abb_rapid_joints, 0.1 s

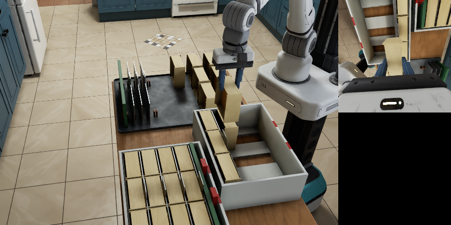R joints -19 22 86 -1 73 -49, 578 172 273, 0 -1 -100, 93 -38 0, 39. Torso joints 504. Base. Camera 1212 848 876, -41 -67 -62, -85 53 0
MoveAbsJ [-18.6,21.5,86.0,-0.5,72.6,-49.1], vmax, fine, tool0;
g_MoveTo 39.1;
Set_torso [503.8];
Set_base [0.0,0.0,0.0];

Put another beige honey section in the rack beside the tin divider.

MoveAbsJ [-23.1,25.5,80.9,-0.3,73.6,-44.8], vmax, fine, tool0;
g_MoveTo 33.1;
